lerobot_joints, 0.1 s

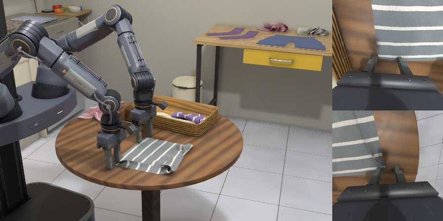R joints -7 59 1 79 -29 49 29, 556 -117 17, 0 -1 -100, 0 -100 1, 38. L joints -1 60 15 79 -42 53 32, 554 102 20, 0 0 -100, -10 -100 0, 58. Torso joints 440. Camera 1275 -1134 731, -42 82 -39, 89 45 0
{"right_j1.pos": -7.5, "right_j2.pos": 58.9, "right_j3.pos": 1.2, "right_j4.pos": 79.2, "right_j5.pos": -29.2, "right_j6.pos": 48.6, "right_j7.pos": 28.9, "right_grip.pos": 35, "left_j1.pos": -0.8, "left_j2.pos": 60.1, "left_j3.pos": 14.5, "left_j4.pos": 79.0, "left_j5.pos": -42.0, "left_j6.pos": 53.1, "left_j7.pos": 32.1, "left_grip.pos": 53, "t1.pos": 440.3}

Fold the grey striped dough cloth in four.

{"right_j1.pos": -7.0, "right_j2.pos": 58.7, "right_j3.pos": 1.5, "right_j4.pos": 79.6, "right_j5.pos": -29.1, "right_j6.pos": 47.9, "right_j7.pos": 28.6, "right_grip.pos": 35, "left_j1.pos": -0.7, "left_j2.pos": 61.2, "left_j3.pos": 14.5, "left_j4.pos": 78.3, "left_j5.pos": -42.4, "left_j6.pos": 52.7, "left_j7.pos": 32.1, "left_grip.pos": 53, "t1.pos": 440.2}
